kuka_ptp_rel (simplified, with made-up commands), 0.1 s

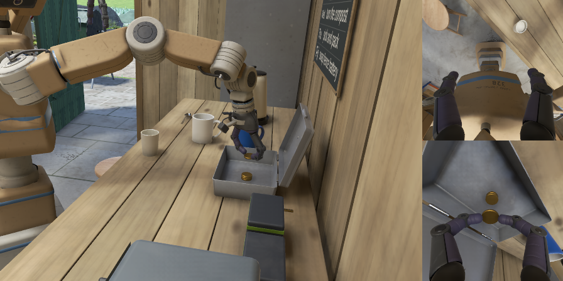R joints 117 16 134 49 58 38 108, 545 -500 936, 23 0 -97, -1 100 0, 25, tips 0 -25 130, 0 17 131. L joints 162 -19 -129 45 15 108 -23, 282 -40 1267, 0 0 -100, 0 -100 0, 126, tips 0 75 146, 0 -74 147. Torso joints 435. Camera -85 -1182 1333, 55 75 -36, 82 -57 6

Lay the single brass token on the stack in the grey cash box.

R: PTP_REL {A1 -1.32, A2 0.24, A3 -0.64, A4 -1.94, A5 1.26, A6 -0.60, A7 1.75}
R: GRIP(10.9)
L: PTP_REL {A1 -0.04, A2 -0.07, A3 0.05, A4 -0.35, A5 -0.08, A6 0.26, A7 -0.04}
SET_torso({t1 -0.8})
